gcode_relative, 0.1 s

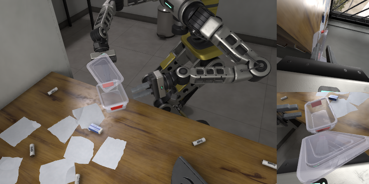R 489 230 401, 3 77 -64, 100 -4 0, 0. L 407 379 416, 99 0 -16, 16 -3 99, 22. Camera 573 1011 1007, -20 -72 -67, -95 30 -3

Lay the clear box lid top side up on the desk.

T2 G91 G1 X-0.9 Y-0.9 Z0.6 A3.9 B-1.2 C-0.1 S22.5
